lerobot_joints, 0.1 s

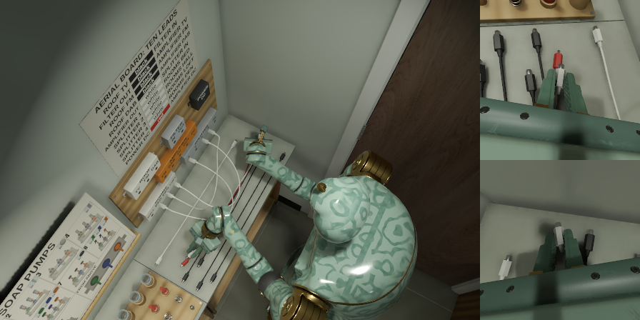R joints 25 -6 -2 100 -9 -114 95, 519 -339 42, 26 -65 -71, -92 -38 1, 14. L joints 28 -11 -21 92 -1 -133 125, 513 199 40, 27 65 -71, 93 -36 2, 14. Torso joints 271. Base. Camera 171 392 1593, 22 -36 -91, -87 -49 -2
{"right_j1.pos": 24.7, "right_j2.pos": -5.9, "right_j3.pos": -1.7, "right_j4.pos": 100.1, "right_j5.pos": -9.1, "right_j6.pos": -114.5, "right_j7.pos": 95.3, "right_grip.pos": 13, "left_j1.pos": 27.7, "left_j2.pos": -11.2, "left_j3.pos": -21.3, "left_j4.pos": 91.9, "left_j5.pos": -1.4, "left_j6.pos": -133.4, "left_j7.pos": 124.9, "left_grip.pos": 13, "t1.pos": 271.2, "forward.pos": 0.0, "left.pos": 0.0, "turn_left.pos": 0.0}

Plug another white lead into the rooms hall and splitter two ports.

{"right_j1.pos": 17.1, "right_j2.pos": -4.1, "right_j3.pos": -4.4, "right_j4.pos": 112.9, "right_j5.pos": -4.6, "right_j6.pos": -115.8, "right_j7.pos": 88.8, "right_grip.pos": 0, "left_j1.pos": 21.3, "left_j2.pos": -7.4, "left_j3.pos": -25.4, "left_j4.pos": 104.9, "left_j5.pos": 1.0, "left_j6.pos": -134.6, "left_j7.pos": 117.4, "left_grip.pos": 0, "t1.pos": 271.6, "forward.pos": -0.1, "left.pos": 0.0, "turn_left.pos": 0.0}
